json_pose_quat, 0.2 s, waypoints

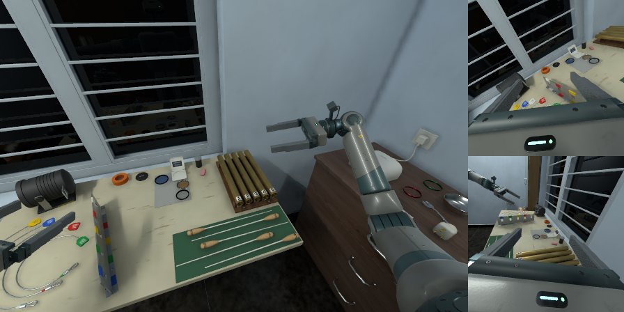R 649 -335 254, 33 92 -22, 94 -34 -1, 128. L 577 345 202, 88 -30 -37, -40 -89 -21, 128. Camera 137 -27 609, 76 -25 -60, -31 -95 0
{"right": {"position": [0.649, -0.335, 0.254], "rotation": [0.364, -0.639, -0.447, -0.509], "gripper": 0.128}, "left": {"position": [0.577, 0.345, 0.202], "rotation": [0.031, 0.795, -0.227, 0.562], "gripper": 0.128}}

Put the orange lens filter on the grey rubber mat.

{"right": {"gripper": 0.124}}
